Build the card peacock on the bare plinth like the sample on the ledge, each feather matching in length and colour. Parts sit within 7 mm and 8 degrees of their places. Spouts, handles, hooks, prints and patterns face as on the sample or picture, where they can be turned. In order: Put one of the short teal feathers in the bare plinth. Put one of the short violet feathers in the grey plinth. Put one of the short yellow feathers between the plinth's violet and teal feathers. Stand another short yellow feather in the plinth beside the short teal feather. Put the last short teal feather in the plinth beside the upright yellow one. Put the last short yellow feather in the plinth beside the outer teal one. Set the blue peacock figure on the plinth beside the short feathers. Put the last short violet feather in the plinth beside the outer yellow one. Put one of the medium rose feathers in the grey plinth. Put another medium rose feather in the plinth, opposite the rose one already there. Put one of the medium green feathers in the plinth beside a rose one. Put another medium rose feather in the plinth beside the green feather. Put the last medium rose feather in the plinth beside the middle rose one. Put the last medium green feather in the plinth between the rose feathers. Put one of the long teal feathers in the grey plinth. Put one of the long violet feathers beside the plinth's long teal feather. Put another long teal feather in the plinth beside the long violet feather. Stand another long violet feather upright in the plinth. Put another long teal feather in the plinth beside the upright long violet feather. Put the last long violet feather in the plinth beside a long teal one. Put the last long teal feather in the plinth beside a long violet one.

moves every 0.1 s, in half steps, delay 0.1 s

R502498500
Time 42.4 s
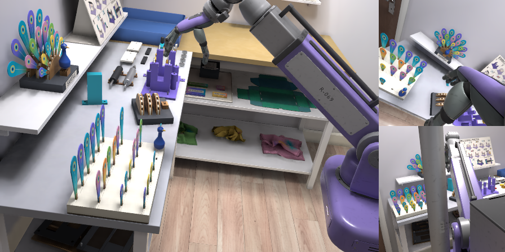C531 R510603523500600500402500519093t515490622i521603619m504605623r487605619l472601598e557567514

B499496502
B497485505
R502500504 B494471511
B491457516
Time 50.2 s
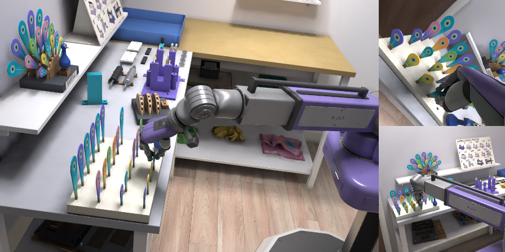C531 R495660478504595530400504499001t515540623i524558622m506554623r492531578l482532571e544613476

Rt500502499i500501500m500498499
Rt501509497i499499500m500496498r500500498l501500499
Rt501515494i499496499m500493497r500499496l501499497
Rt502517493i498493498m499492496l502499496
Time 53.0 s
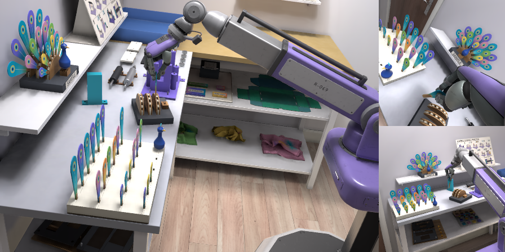C531 R489631548500600504405501468000t516542622i523556621m507552623r492529564l483531557e537588553

R493518620490488500500
R493520620492488500500
R493526604494492500500t500515494
R496532576496496500500
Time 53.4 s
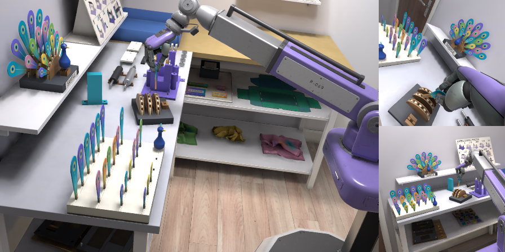C531 R487635572500600496408499460000t516542622i523556621m507552623r492529564l483531557e533592579

R501532544
R504526516
R504516500
R502506496
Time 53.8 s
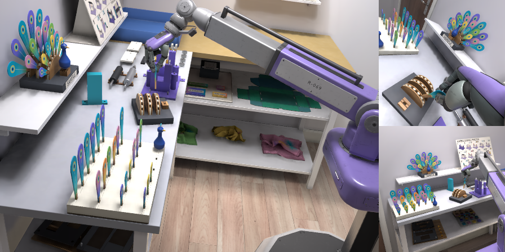C531 R487642583501600494409498458000t515542622i523556621m507552623r492529564l483531557e532598590

R502500498500500500500
hold
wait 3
R500498498
hold
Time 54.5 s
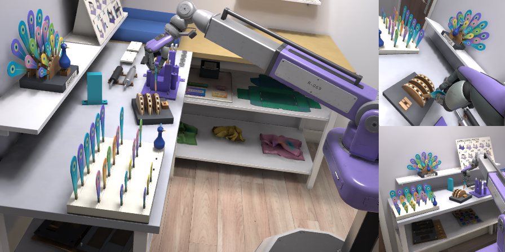C531 R487642583501600494409498458000t515542622i523556621m507552623r492529564l483531557e532598589

hold
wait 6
R502500498
R502502496
R502506494i500495498
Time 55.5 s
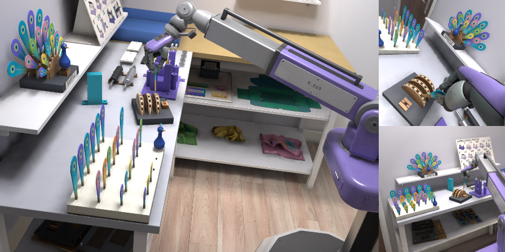C531 R487642582501600494409498458000t515542622i523556621m507552623r492529564l483531557e532598589

R502508494
R504508496
R504508496
R504508496
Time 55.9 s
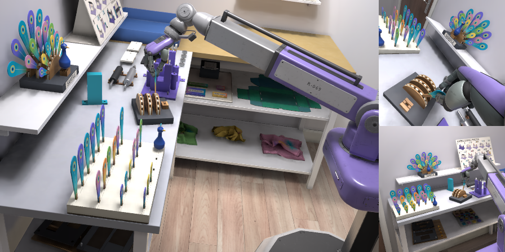C531 R487644581501600494409498458000t516542622i524556621m507552623r492529564l483531557e532600588

R502508496
R502508496
R502508496
R502508496498500500500
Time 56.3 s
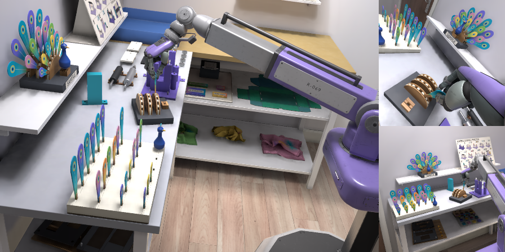C531 R487646581501600494409498458000t516542622i524556621m507552623r492529564l483531557e533602588

R502508496
R504508496
R504508496
R502506496
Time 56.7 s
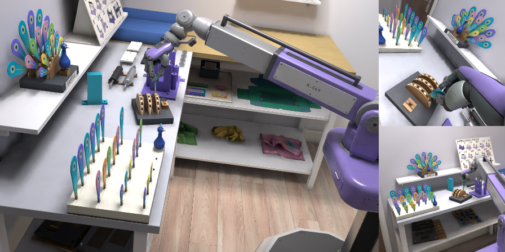C531 R487649580501600493409498458000t516542622i524556621m507552623r492529564l483531557e533604587

R502502498
R502498500
hold
hold
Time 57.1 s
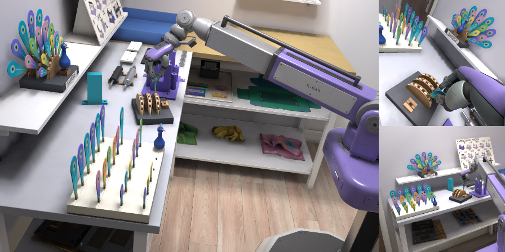C531 R487649580501600493409498458000t516542622i524556621m507552623r492529564l483531557e533604587

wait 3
Rt500510496i499497500m499493497
Rt500503499i500499500m500498499r500500499
R500500502t500499500i500500499m500501500r500500499
Ri500501500r499500500
